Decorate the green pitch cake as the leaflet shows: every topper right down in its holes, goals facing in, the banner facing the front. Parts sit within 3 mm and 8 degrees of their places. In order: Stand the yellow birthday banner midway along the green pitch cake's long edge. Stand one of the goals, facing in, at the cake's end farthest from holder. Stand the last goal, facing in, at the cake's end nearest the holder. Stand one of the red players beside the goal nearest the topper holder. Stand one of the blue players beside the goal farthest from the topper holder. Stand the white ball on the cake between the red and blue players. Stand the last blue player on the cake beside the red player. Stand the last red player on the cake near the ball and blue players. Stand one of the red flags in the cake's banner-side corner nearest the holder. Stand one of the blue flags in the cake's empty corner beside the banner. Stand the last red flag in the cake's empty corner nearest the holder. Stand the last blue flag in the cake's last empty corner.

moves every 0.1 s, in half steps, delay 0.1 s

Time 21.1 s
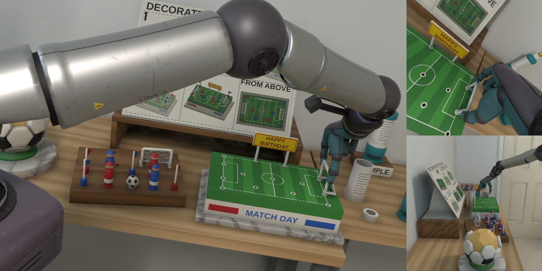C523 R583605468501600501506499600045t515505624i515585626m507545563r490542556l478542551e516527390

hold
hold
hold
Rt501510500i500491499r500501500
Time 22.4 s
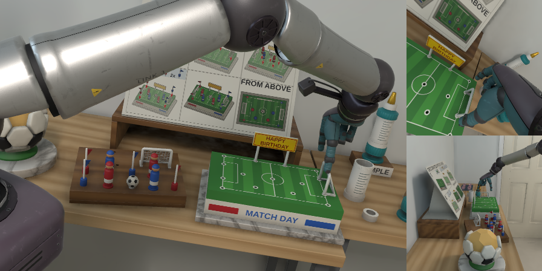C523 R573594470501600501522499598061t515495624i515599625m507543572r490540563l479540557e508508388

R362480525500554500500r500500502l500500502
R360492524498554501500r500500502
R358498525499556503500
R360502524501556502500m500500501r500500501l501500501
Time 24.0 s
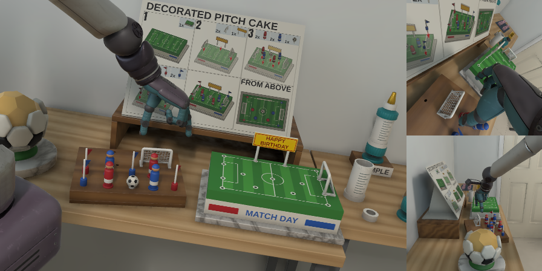C523 R492605485500600500598500518061t515495624i515598625m507544574r490540566l479539560e410505428

R495512498
hold
hold
hold
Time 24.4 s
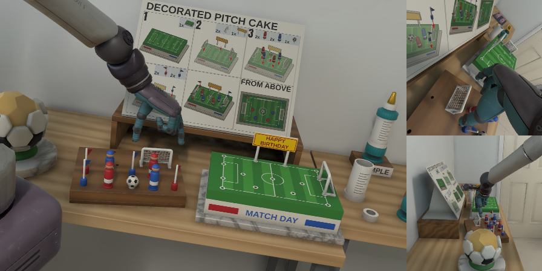C523 R490608485500600500599500515061t515495624i515598625m507544574r490540566l479539560e409507428

hold
hold
R503498498
R505498497
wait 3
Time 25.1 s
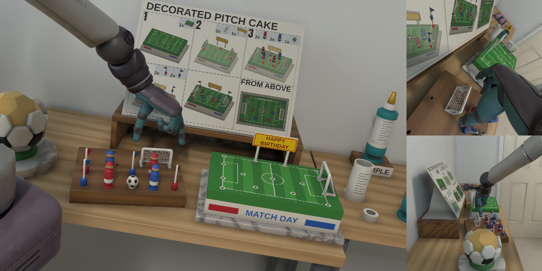C523 R491608485500600500599500515061t515495624i515598625m507544574r490540566l479539560e410507428

R502522496t500505500i500495500
R502544495
R502552495t500505500i500496500
R501540497t500505500i500496500
R501522497501500502500t500505500i500496500
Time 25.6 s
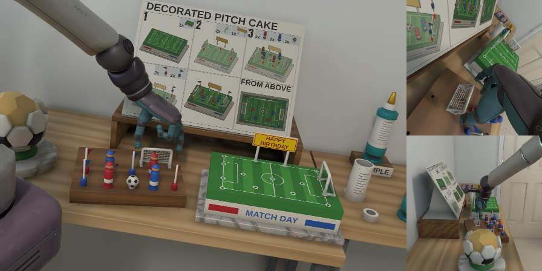C523 R491615485500600500599500515052t515501624i515593626m507544574r490540566l479539560e410511431

Rt500505500i500496500
Rt500505500i500496500
Rt500499500i500496500
Rt500499500i500496500
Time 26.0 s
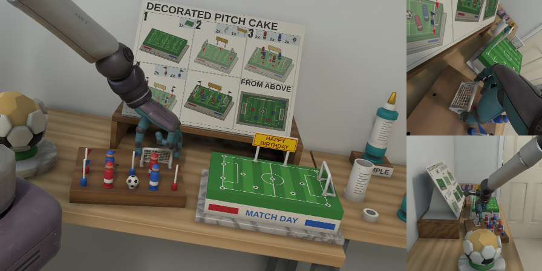C523 R491617485500600500599500515047t515504624i515587625m507544574r490540566l479539560e410511431

Rt500502500i500499500
Rt500508500i500496500m500500499r500500499l500500499
Rt500513500i500492500m500500497r500500497l500500497
Rt501514500i501490500l501500497
Ri501490500m500500497r500500497
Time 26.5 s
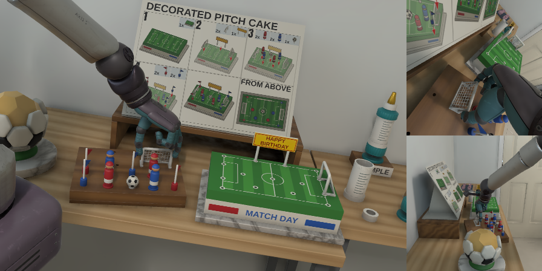C523 R491617485500600500599500515044t515506624i515586625m507544572r490540563l479539557e410511431

R502486499t501513500i501488500m500500497r500500497l501501497
R502466499m500500497
R503440498500492500500m500500497r500500497l500500498
R504420495500480500500m500500497r500501497l500500498
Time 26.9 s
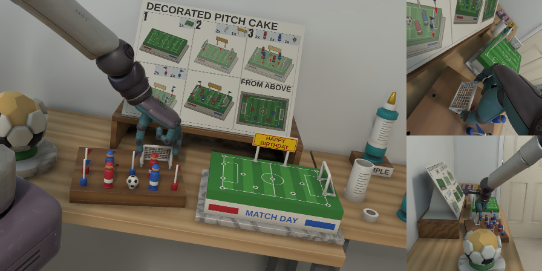C523 R491612485500600500599500516044t515506624i515586626m507544568r490540560l479540554e411509430

R512412493500462500500
R525418488501448502500m500500497r500501498l500501498
R540434482501438502500
R557454475502434503500m500500497r500501498
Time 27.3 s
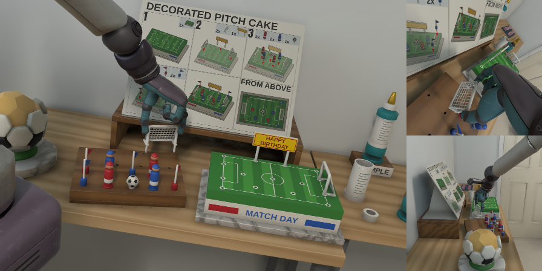C523 R495598483499600500589501545044t515506624i515586626m507544565r490541558l479540552e420493421

R565470472503436501500
R566480474503440501500m500501498l500501499
R562488476503446501500r499501499
R558492476503448501500e661476423
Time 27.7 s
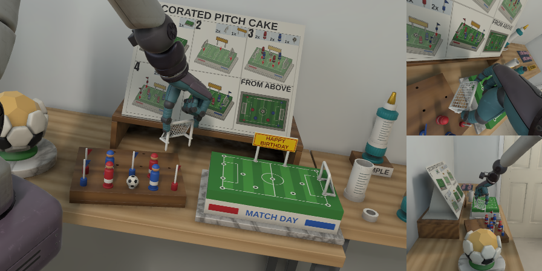C523 R504596480498600500572502570044t515506624i515586626m507545563r490542556l478541551e447481410

R558494476503450501500e655490417
R558494476503450501500e650504412
R561496474502448503500e652518407
R565498472502446503500
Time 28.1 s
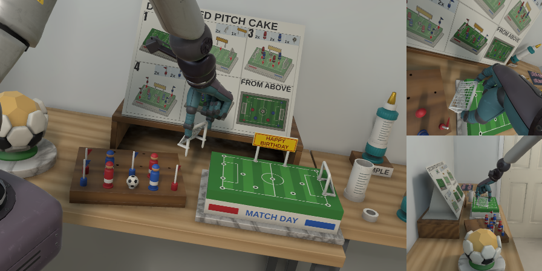C523 R514595476498600500549501587045t515506624i515586626m507545562r490543556l478541551e472481397

R569502472502440503500
R571508471504438502500
R561516474504446502500
R546526481504460502500
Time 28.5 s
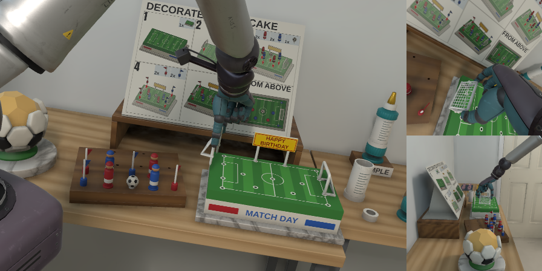C523 R525596472496600499517501599045t515506624i515586626m507545562r490543556l478541551e496490382

R524524489503478501500
R509516495
hold
hold
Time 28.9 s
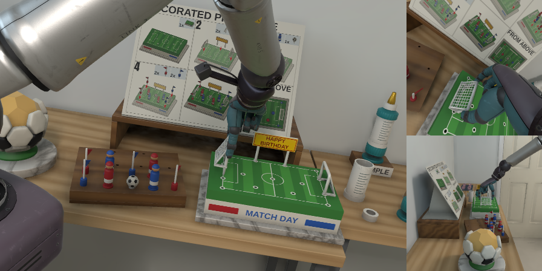C523 R529600471496600500507500600045t515506624i515586626m507545562r490543556l478541551e502496378

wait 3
R496500498
R495500498
hold
R497498499
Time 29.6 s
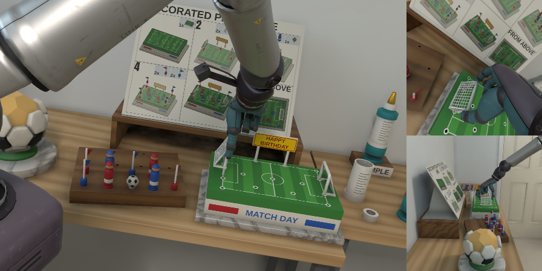C523 R528600471496600500508500600045t515506624i515586626m507545562r490543556l478541551e502496378

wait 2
R497498499499498498500
R498500501500498496500
R498502501502498495500
R498506501502498495500
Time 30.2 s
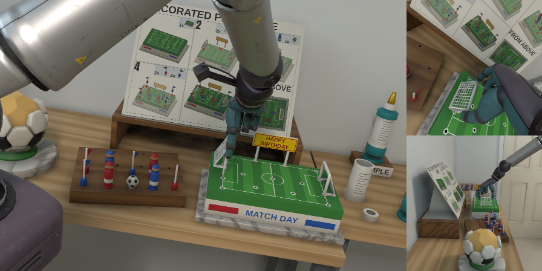C523 R528600471498600500507500600045t515506624i515586626m507545562r490543556l478541551e502496379

R497510499
R497512499
R499514498
R499514498
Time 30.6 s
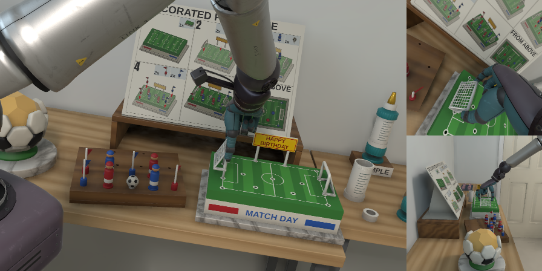C523 R528602471499600500506500600045t515506624i515586626m507545562r490543556l478541551e502497379

R499514498
R499512498t499513500r500501500
R497512499
R499512498
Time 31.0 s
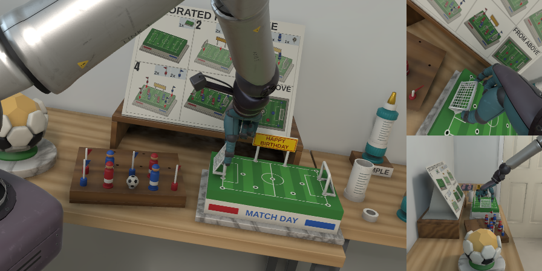C523 R528604471499600500506500600044t514506624i515586626m507545562r490543556l478541551e504498379

R499512498
R499510498
hold
hold
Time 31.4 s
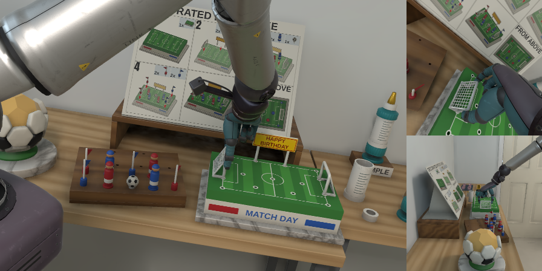C523 R528606472499600500506500600045t514506624i515586626m507545562r490543556l478541551e504499380

hold
R499500498t501507500i501493500
R499498498t500501500i500499500
R499496498t500498500i500502500
R499492498t500496500i500504500
R497482499t500491500i500509500m500499502r500499502l500499501
R497472499t500491500i500509500m500499506r500498503l500499503
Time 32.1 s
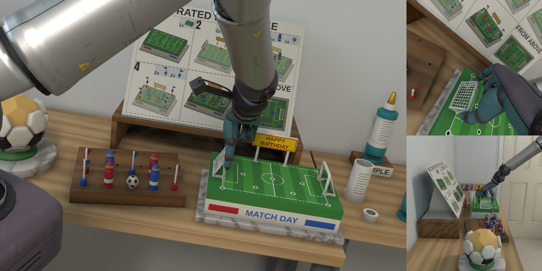C523 R528606471499600500506500600049t515503624i515590626m507545562r490543556l478541551e504498380

R497464499t500495500r500497505
R499464498m500500506r500499506l501499505
R499474498m500500506r500500504
Rr500501503l500500503
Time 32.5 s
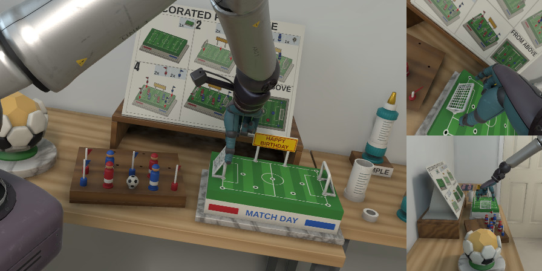C523 R528600471499600501506500600060t514496624i515598626m507544570r490541562l478540556e502495379

Rm500500503r500500502l500500502
Rr500500502
hold
Rm500500501r500499501l501500501
R489494497t500511500i500489500r500499501
R471484493501498497500
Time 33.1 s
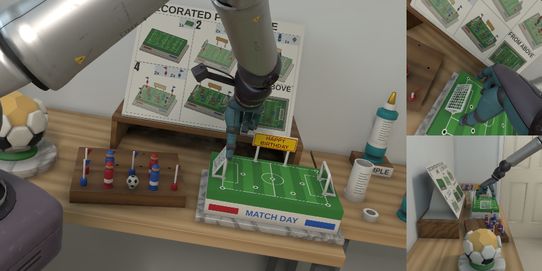C523 R528599471499600500506500600059t514496625i515598626m507544574r490540566l479539559e501495379

R442480487501494497500t500510500i500490500
R410484480502492495500t500510500i500490500
R387496475501490493500t500510500i500489500
R374504473500488491500t500509500i500490500
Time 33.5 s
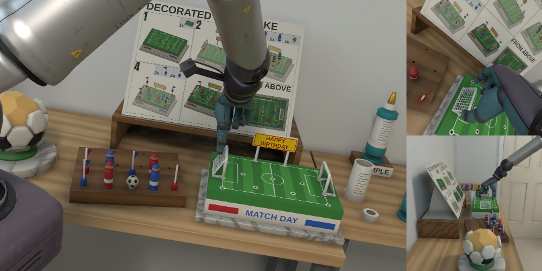C523 R516597469502600501502499600034t514513625i515580626m507544574r490540566l479540559e496489376

R370510470500488491500t500502500
R370514470500488491500t500502500
R370518470500488491500t500503500
R371520472500486491500t500501499i500497499
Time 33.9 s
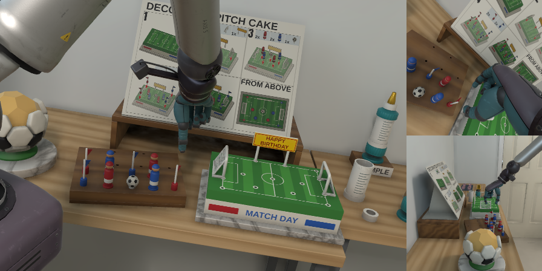C523 R495599464507600501495499600027t514517625i515575626m507544574r490540566l479540559e488482377

R373524471500486491500t501505499i501493499m500500499r500500499
R376530472500488491500t500501500i500500499m499500500r500501500
R388534474501490493500i500502500r500501500
R413538480500492496500r500500501
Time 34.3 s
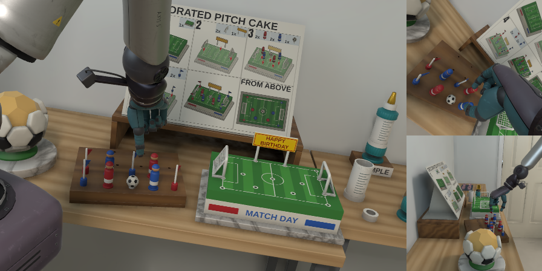C523 R477603460512599502489500599023t515520624i515572625m506544574r490540566l479540559e479479384

R443532484501494497500
R472522491499496498500
hold
hold
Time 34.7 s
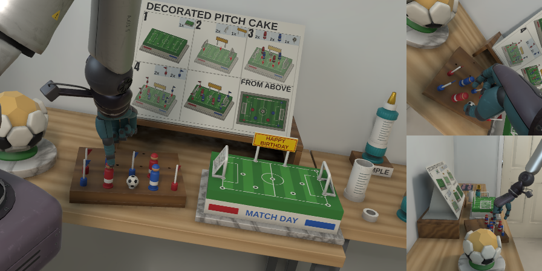C523 R467608458514599502485500599025t515519625i515574625m506544574r490540567l479540559e477480389

hold
R498524501t500506500i499496500
R498546501
R498556501t501506500i500496500
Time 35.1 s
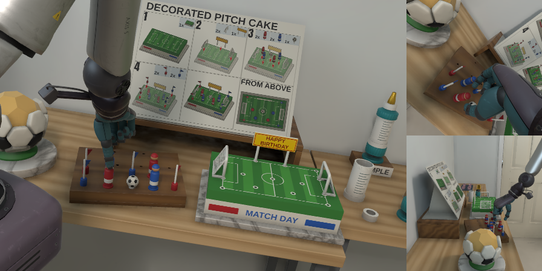C523 R467612458514599502485500599019t515523625i515572625m506543574r490540567l479540559e479482391

R500544500t500505500i500496500
R499524498t500505500i500496500
Rt500505500i500496500
Rt500505500i500495500
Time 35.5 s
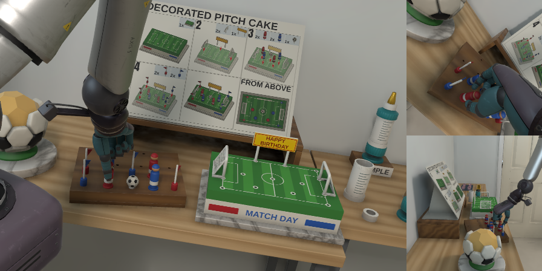C523 R467617458514599502485500599012t515529625i515568625m506543574r490540567l479540559e482486396

Rt500504500
Rt500505500i500495500
Rt500505500i500495500
Rt500500499i500497500
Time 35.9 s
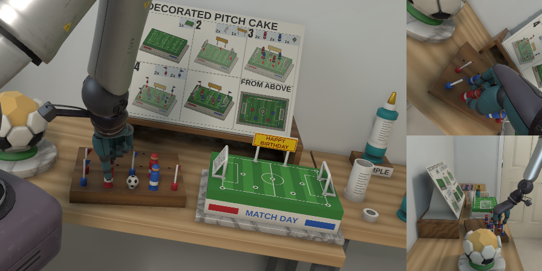C523 R467617458514599502485500599005t515533625i515563626m506544574r490540567l479540559e482486396

Rt500504498i500496498m501500500r500500499
Rt501509497i501492497m501500497r500500497l500500498
Rt501512497i501491497
Rt501511497m500500497r500500497l501500497
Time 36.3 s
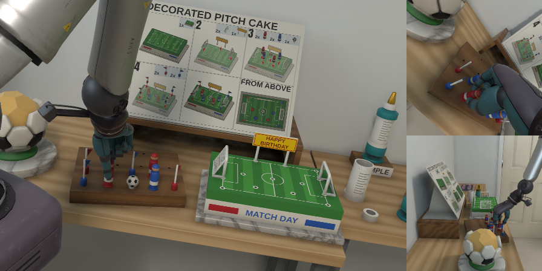C523 R467618458514599502485500599004t515534624i515562625m507544572r490540564l479540557e482486396

Rt501510497m500500497r500500497
Rm500500497r500500497l501500498
Rm500500497r500500497l500500498
R502498499
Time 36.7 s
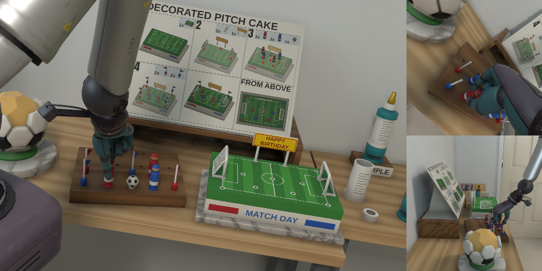C523 R467617458514599502485500599004t515534624i515563625m507544569r490540561l479540555e482486396

Rm500500497r500500497l500500498
hold
R502498499m500500497r500501497l500501498
hold
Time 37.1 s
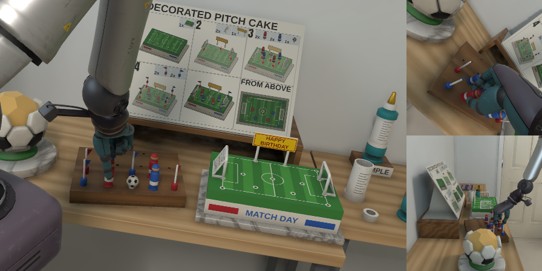C523 R467617458514599502485500599004t515534624i515563625m507544566r490540558l479540553e482486396

Rm500501497l500501499
hold
R499486498r499501499l500501499
R499464498
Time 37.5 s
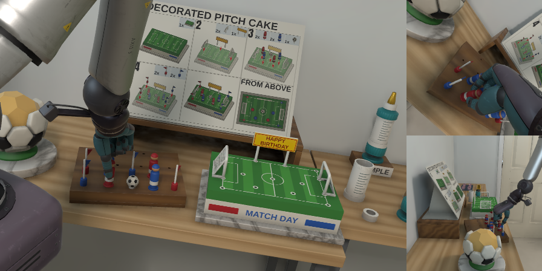C523 R467617458514599502485500599004t515534624i515563625m507545563r490541557l478541552e482486395

R501432497
R503402498t500509497r500502499
R522390502502502499500
R551396505502506499500
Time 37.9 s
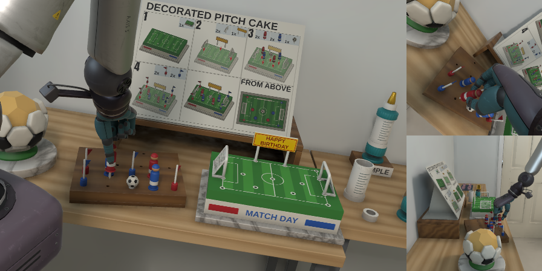C523 R468604458514599502485500599004t515534624i515563625m507545563r490543556l478542551e474477385

R584414510503508498500
R609432514503510498500
R621448514504510500500
R626458516504510500500
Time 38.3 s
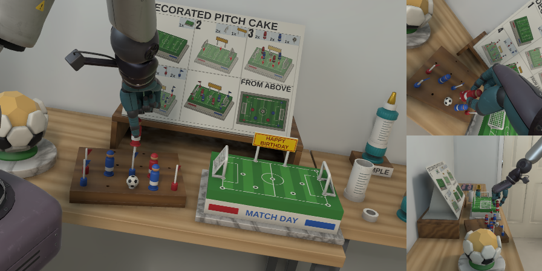C523 R484591461515599503490498600004t515534624i515563625m507545563r490543556l478542551e475474374

R629466517504510500500
R629470517505510497500
R629476517505510497500e543524494
R629482517505510497500e544528500
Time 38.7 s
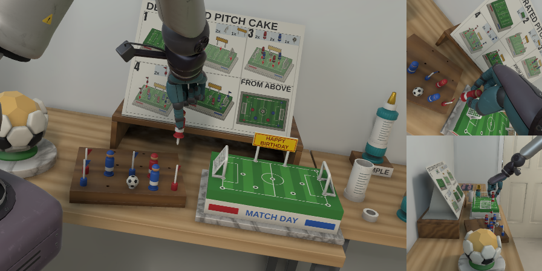C523 R508585465516599505497495600004t515534624i515563625m507545563r490543556l478542551e483478370

R630492518503510498500e550536506
R630504518503510498500e559546510
R620526517503510498500
R606554513505510497500
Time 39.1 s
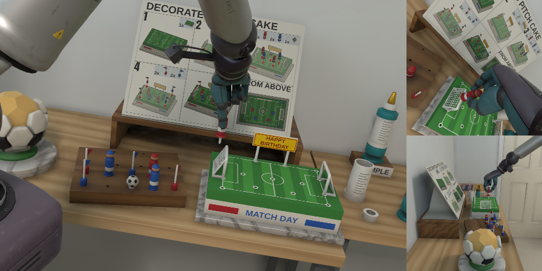C523 R529587468517598506503493600004t515534624i515563625m507545563r490543556l478542551e492485372

R578574508505508497500
R549580505502506496500
R522564502502504496500
hold
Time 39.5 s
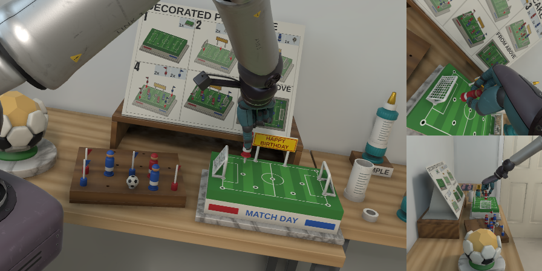C523 R538598470518598507506492600004t515534624i515563625m507545563r490543556l478542551e502495375

R499514498502502499500
hold
hold
hold
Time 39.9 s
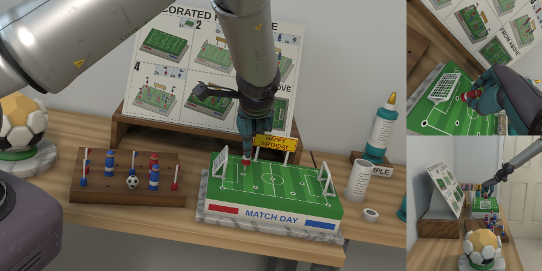C523 R538600470518598508506491599004t515534624i515563625m507545563r490543556l478542551e503496375

Rt502509498
R498500501499500503500
R498502501498500505500
R498508501
R497510499
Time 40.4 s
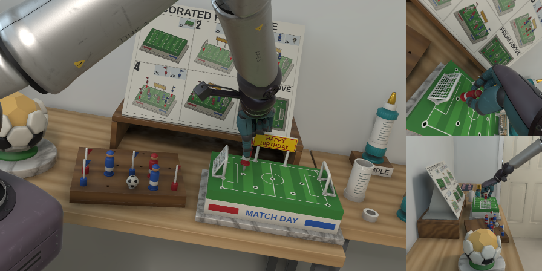C523 R538601470516598507507492599004t516534624i515563625m507545563r490543556l478542551e503496376

R497514499
R499514498
R499514498
R499514498
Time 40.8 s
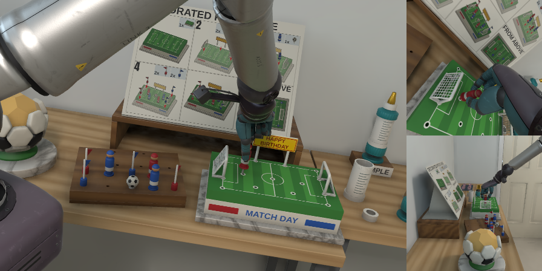C523 R538604470516599507507492599004t516534624i515563625m507545563r490543556l478542551e504498376

R499512498
R497512499
R497512499
R497514499
